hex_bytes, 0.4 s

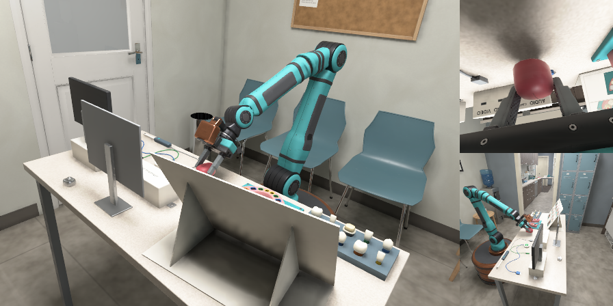R -53 509 964, -49 67 -56, 76 0 -66, 49. Base. Camera 569, 3 42 91, 100 -7 0

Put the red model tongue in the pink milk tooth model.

6F7C127707EA7F97FBA36800800800
